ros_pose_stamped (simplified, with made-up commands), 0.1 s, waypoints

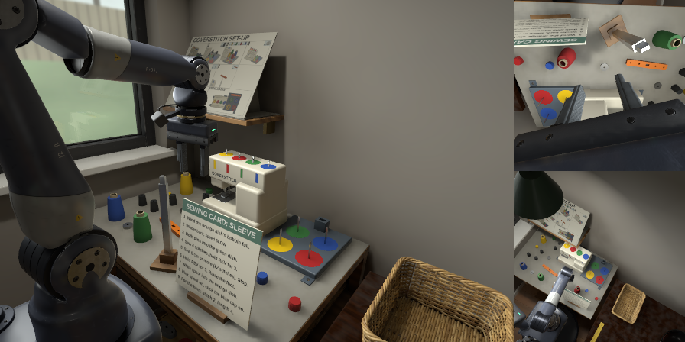R 358 45 285, 5 5 -100, -31 95 3, 48. Base. Camera -62 -491 520, 73 59 -33, 64 -77 4
pose: {position: {x: 0.3580, y: 0.0447, z: 0.2849}, orientation: {x: -0.156, y: 0.987, z: 0.021, w: 0.027}}
gripper: {position: 0.0479}
base: {forward: 0.0000, left: 0.0000, turn_left: 0.000}

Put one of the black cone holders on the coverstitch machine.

pose: {position: {x: 0.3771, y: 0.1112, z: 0.2582}, orientation: {x: -0.199, y: 0.979, z: 0.030, w: 0.043}}
base: {forward: -0.0003, left: -0.0001, turn_left: 0.000}
